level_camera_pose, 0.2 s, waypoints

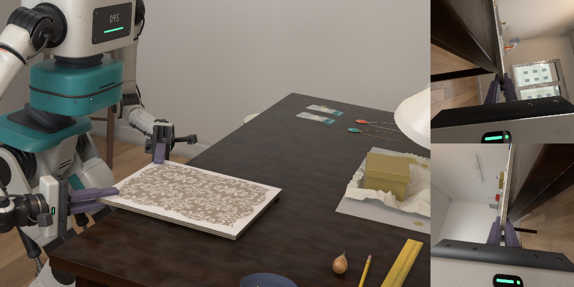R -171 664 1506, 82 0 57, 0 100 0, 12. L -82 664 1730, 1 0 -100, -1 -100 0, 12. Camera 676, 3 32 95, 100 -10 0
R457666626582500557500600500012 L480666682501500400499400500012

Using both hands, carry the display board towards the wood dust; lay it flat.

R457667626582499557501600499000 L479668682500499400498400501000
